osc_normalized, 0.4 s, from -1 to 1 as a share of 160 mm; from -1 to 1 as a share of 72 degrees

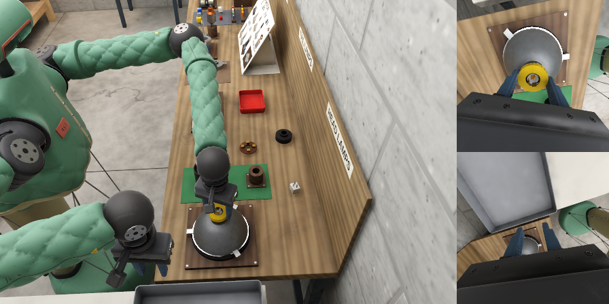R 463 -604 1072, 0 0 -100, -98 21 0, 38. L 624 -382 935, 0 0 -100, -87 49 0, 56. Base. Camera 611 -969 1782, 6 70 -72, 99 -14 -4

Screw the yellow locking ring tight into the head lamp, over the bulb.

[-0.002, 0.002, 0.002, 0.000, 0.000, 0.000, 0.30, 0.001, 0.003, -0.073, 0.000, 0.000, 0.000, 0.15, 0.000, 0.000, 0.000]
